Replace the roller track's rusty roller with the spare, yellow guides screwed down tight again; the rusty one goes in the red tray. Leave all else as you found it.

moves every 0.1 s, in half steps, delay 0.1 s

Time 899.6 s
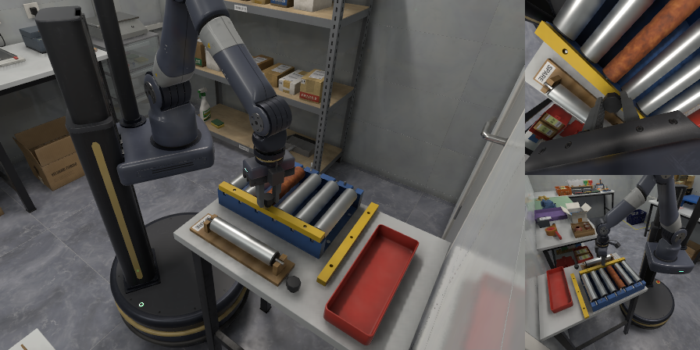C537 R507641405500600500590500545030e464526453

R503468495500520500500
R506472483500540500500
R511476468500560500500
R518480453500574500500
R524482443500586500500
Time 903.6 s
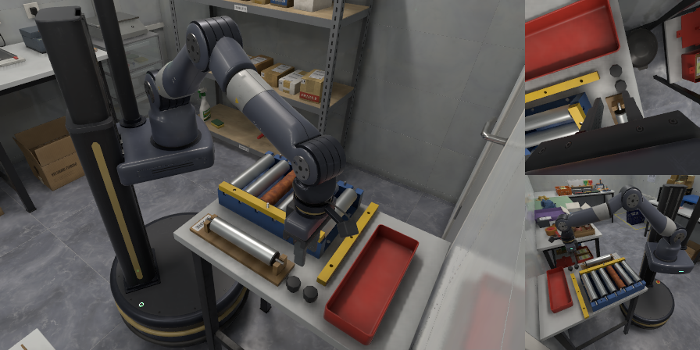C537 R524636367500600499440500420035e475545433

R456480608
R454494607
R454508607
R457520601
R464530583
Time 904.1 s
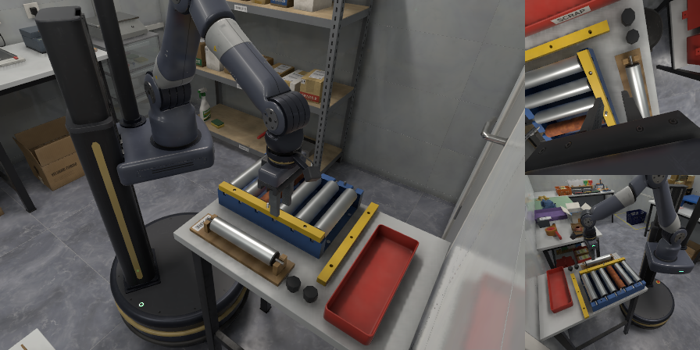C537 R513633392500600499440499420035e466529448

R478538554
R489544528
R495544511
R498540504
R500532500
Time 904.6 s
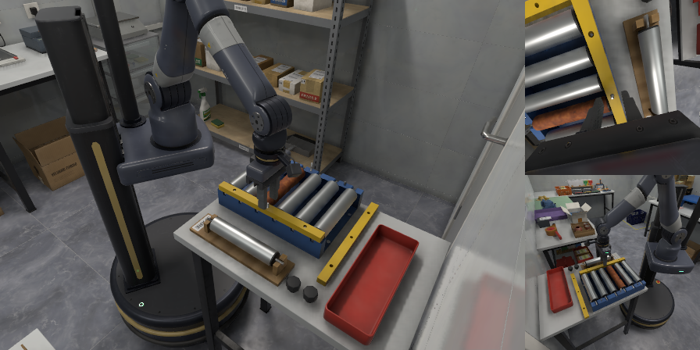C537 R507643405500600500440500420035e466527452

R500520500
hold
hold
hold
R499500502
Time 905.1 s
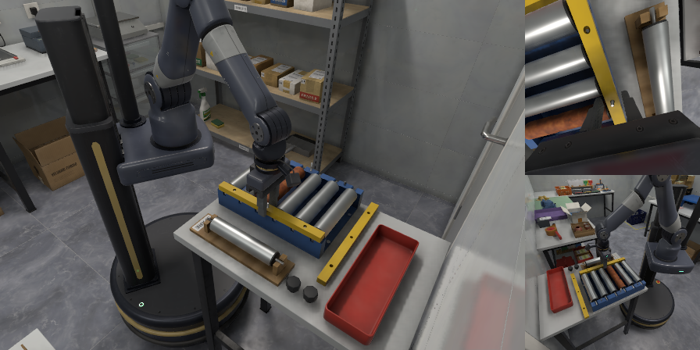C537 R507648405500600500440500420035e467529450

R499500502501500498465
hold
hold
hold
hold
hold
